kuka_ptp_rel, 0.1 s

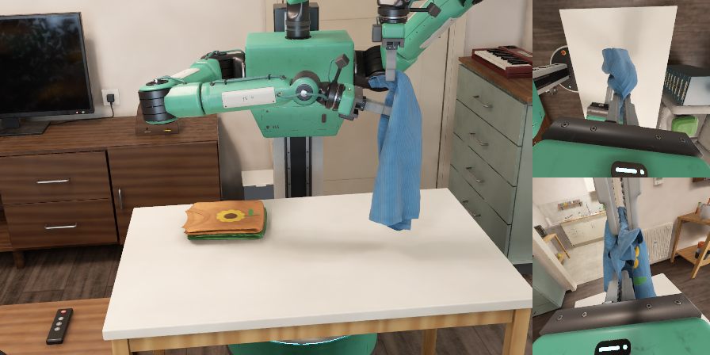R joints 93 19 -84 102 95 -22 0, 548 197 1129, 12 96 -26, 99 -12 0, 4. L joints 143 31 -122 87 133 -94 128, 566 192 1221, 0 0 -100, 99 -12 0, 7. Torso joints 557. Base. Camera 2009 -78 1586, -92 -2 -39, 0 100 -3

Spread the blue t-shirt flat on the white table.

R: GRIP(6.4)
L: GRIP(26.6)
